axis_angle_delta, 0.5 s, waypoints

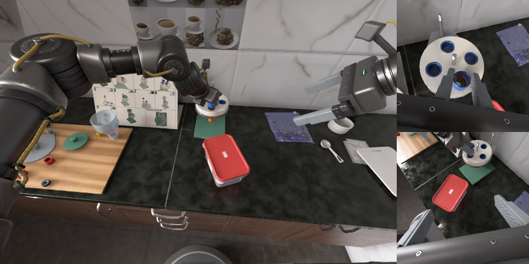R 427 -261 368, 41 49 -77, 83 -55 9, 110. L 647 -64 212, 53 -40 -75, -60 -80 0, 30. Base. Camera 129 -1 610, 66 -1 -75, -1 -100 0

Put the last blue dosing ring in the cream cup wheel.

right position: 0.0 0.0 0.1
left position: 0.0 0.0 -0.9; gripper: 0.0
base: 0.0 0.0 0.0
